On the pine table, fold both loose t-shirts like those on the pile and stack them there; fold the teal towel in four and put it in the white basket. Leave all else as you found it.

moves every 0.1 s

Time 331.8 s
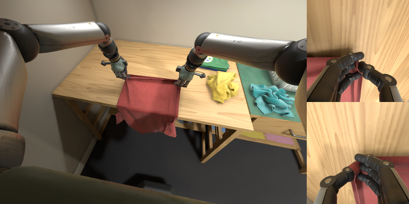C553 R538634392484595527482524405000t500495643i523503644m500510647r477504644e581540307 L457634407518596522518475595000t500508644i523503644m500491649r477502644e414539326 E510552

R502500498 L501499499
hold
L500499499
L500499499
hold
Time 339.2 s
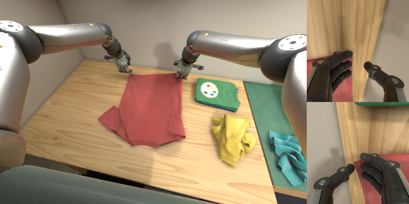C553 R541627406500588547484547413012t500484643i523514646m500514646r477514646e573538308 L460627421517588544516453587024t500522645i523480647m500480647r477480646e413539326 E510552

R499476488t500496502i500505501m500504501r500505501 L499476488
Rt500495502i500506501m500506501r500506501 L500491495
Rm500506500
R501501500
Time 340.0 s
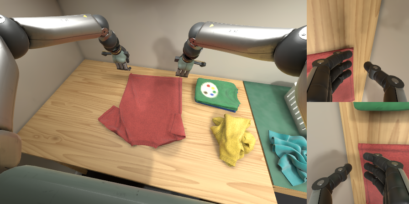C553 R541621404501588547481546414024t500478645i523520647m500520646r477520647e576534307 L461621418518588543520454586024t500522645i523480647m500480647r477480646e410535325 E510552

R508499494499511503500i500501500 L511499484500510503500
R507499494499511503500t500499500i500501500 L511498483499511504500
R507499494499512503500t500499500 L511498483499512504500t500501500r500499500e504493500
R508499494499512503500t500498500i500501500m500501500r500501500 L512499483499512503500t500501500i500499500m500499500r500499500e504493500
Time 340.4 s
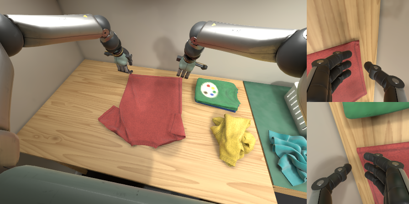C553 R544621402505589545464544418026t500478645i523521647m500521646r477521647e577535307 L465621411520590540536456582026t500522645i523479647m500479647r477479647e409532324 E510552

R508499494499512503500i500501500 L513498482499512503500r500499500
R509499494499513504500i500501500m500501500 L512498482499513504500t500501500i500499500r500499500
R509499494499514504500i500501500m500501500r500501500 L512498481499514504500t500501500r500499500
R510499493499514504500t500499500i500502500m500501500r500501500e498501501 L514499480499514504500t500502500i500499500m500499500r500499500
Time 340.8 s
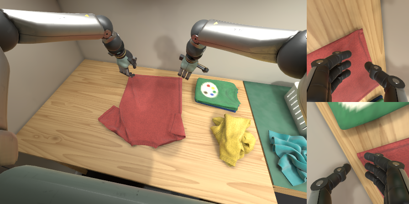C553 R548621399508590543446540426028t500476645i523522647m500522646r477522647e578536307 L470621403522591534554459574028t500523645i523478647m500478647r477478647e409529323 E510552

R509499493499514504500m500501500 L514499480499513504500r500499500
R509499493499514504500t500499500m500501500r500501500 L514499480499514504500i500499500r500499500
R509499493499515504500t500499500m500501500 L514499479499515504500t500501500i500499500m500499500r500499500
R510499493498516504500t500499500i500501500m500501500r500501500 L515498478499516504500t500501500i500499500r500499500
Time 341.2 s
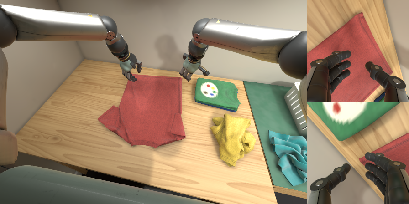C553 R551621397511591540431536437030t500475645i523523647m500523647r477523647e579536307 L476621396523593529569463562030t500525645i523477647m500477647r477477647e411526323 E510552

R510499493498516504500t500499500m500501500r500502500 L515498479499516505500t500501500i500498500m500498500r500498500
R509499492499516504500t500499500m500501500 L516499478499516505500i500499500r500499500
R511499492499516504500t500498500i500501500m500502500 L516499477499516505500t500502500i500498500r500498500
R511499492498516505500t500499500m500501500 L515498477499516505500t500501500i500499500r500499500e508501503
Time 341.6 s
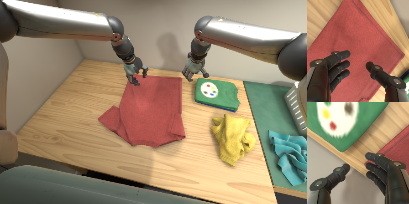C553 R555621394515593534415530456032t500475645i523524647m500524647r477524647e580537307 L482621386523595522585469544032t500526645i523476647m500476647r477476647e414523323 E510552

R511499493498516505500t500498500i500502500m500502500r500501500 L516498477499516505500t500502500i500499500m500499500r500499500
R511499493499517504500t500499500i500501500m500501500 L516499477499517505500t500501500r500499500
R511499492499517504500t500498500i500502500m500502500r500502500e497499501 L517498477499517505500t500502500i500498500m500498500r500498500
R511499492498517504500t500499500i500501500m500501500r500501500e495496500 L517498477499516505500t500501500i500499500r500499500
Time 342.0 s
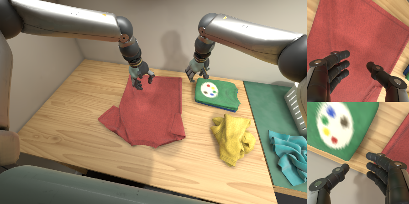C553 R560621391516595527404522481035t500473645i523526647m500526647r477526647e580537307 L490621375520597515596477518035t500527645i523475647m500475647r477474647e418521324 E510552

R510498492498517505500t500498500i500502500m500501500r500502500e496496500 L516499476499516505500t500502500i500498500r500498500
R510499492499517505500t500499500i500501500e497497501 L516500476498517504500t500501500r500499500
R511499493499516504500t500498500i500501500m500502500e497496500 L515499478498516504500t500502500m500499500
R510499493499515504500t500499500m500501500e497498501 L515498478499515505500t500501500
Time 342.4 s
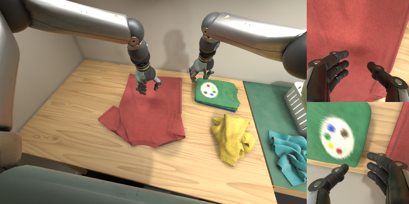C553 R565621388515596521401514506038t500471645i523527647m500527647r477527647e580535306 L496621365516598509599484494038t500529645i523473647m500473647r477473647e425518324 E510552

R510498493499515504500t500498500i500501500m500502500r500501500e498500501 L515498479499515505500t500501500i500499500m500498500r500499500
R510498493499515504500t500499500m500501500 L515499479499515504500
R509499493498514504500t500499500i500502500m500501500r500502500 L514499480499514504500t500501500i500498500r500498500
R508500493498514504500i500501500r500501500e498500500 L513499481499514504500i500499500r500499500
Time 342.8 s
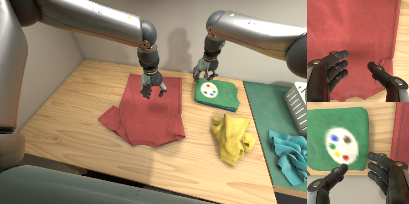C552 R569621386514598516404509527040t500470645i523528647m500528647r477528647e582535306 L502621356511599505596491472040t500529645i523472647m500472647r477472647e433515325 E510552

R508499493499513504500t500499500i500502500m500501500 L513499481499513504500t500502500i500498500m500499500r500498500
R508498494499513503500i500501500 L512499481499513503500t500501500i500500499r500499500
R508499494499513503500t500498500m500502500r500501500 L512498482500513503500t500502500i500499500r500499500
R507500494499512503500t500499500m500501500 L512499483500512503500t500501500i500499500
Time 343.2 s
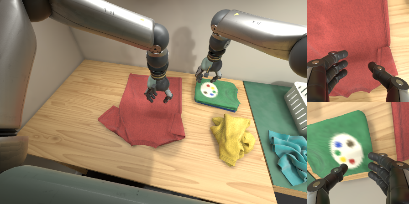C552 R572621384511599512411505546042t500469645i523529647m500529647r477529647e583535305 L508620348506600502589495454042t500531645i523471647m500471647r477471647e440513324 E510552

R508499494499512503500t500498500i500501500m500501500r500502500e500501500 L512499483499511504500t500502500m500498499r500499500
R507499494499511503500t500499500e501499499 L511499484499511504500t500501500
R507499494499511503500t500499500m500501500e500500500 L510499484499511503500t500501500i500499500r500499500
R507499494499511503500i500501500e500500500 L510499485499511503500m500499500r500499500
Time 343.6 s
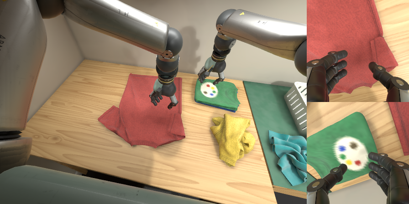C552 R576621382508599509421501561044t500468645i523530647m500530647r477530647e585534305 L512621341501600500579499439045t500532645i523470647m500469646r477470647e448511323 E510552

R503499496500506502500 L506499491
hold
hold
hold
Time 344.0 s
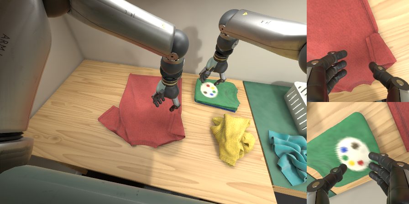C552 R576621381507599508424500565045t500468645i523531647m500530647r477531647e586533304 L514620339499600500576500435046t500532645i523470647m500469647r477469647e451511322 E510552

hold
hold
R498498497 L499499499
L498499499
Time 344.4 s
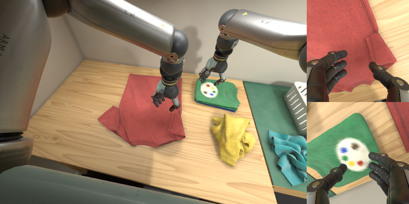C552 R576621381507599508424500565045t500468645i523531647m500530647r477531647e586533304 L514620339499600500576500435046t500532645i523470647m500469647r477469647e450511322 E510552

hold
L499499499
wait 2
B501501505
B502502517
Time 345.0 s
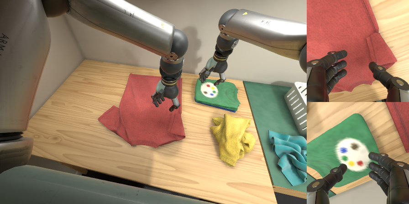C552 R576621381507599508424500565045t500468645i523531647m500530647r477531647e586533305 L514620339499600500576500435046t500532645i523470647m500469647r477469647e450511322 E510552

B504504531
B507507543
B509509554
B509510563
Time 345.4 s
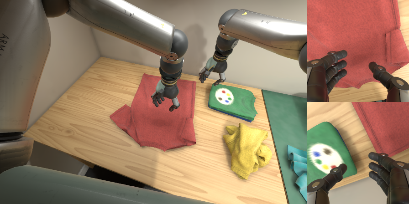C552 R576621381507599508424500565045t500468645i523531647m500530647r477531647e586533304 L513620339499600500576501435046t500532645i523470647m500469647r477469647e450511323 E510552

B510511569
B510512573
B510511574
B510511571
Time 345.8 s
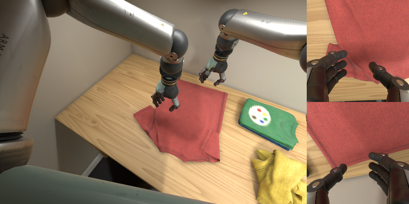C553 R576621381507599508424500565045t500468645i523531647m500530647r477531647e586533304 L514620339499600500576500435046t500532645i523470647m500469647r477469647e450511322 E510552

B510510567
B509509559
B507508550
B505506538
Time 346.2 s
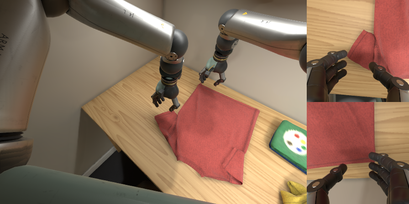C553 R576621381507599508424500565045t500468645i523531647m500530647r477531647e585533305 L514620339500600500576500435046t500532645i523470647m500469647r477469647e448511322 E510552

B503504525
B502502512
hold
hold
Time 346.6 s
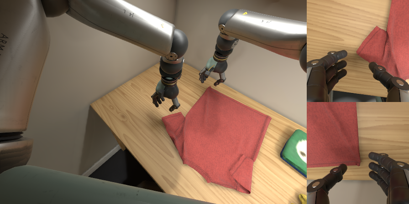C553 R576621381507599508424500565045t500468645i523531647m500530647r477531647e587533304 L514620339500600500576500435046t500532645i523470647m500469647r477469647e450511322 E510552

hold
hold
hold
R500508501 L498509499
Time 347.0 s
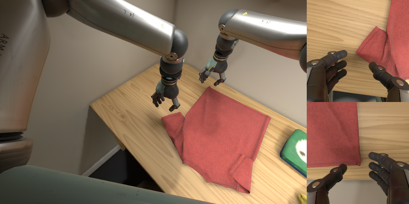C552 R576621381507599508424500565045t500468645i523531647m500530647r477531647e586533304 L514620339499600500576500435046t500532645i523470647m500469647r477469647e450511322 E510552

R501517504499500501500 L498518500
R501524507 L497524500
R501525508499500501500 L497527500
R500526505 L497528500500501499500
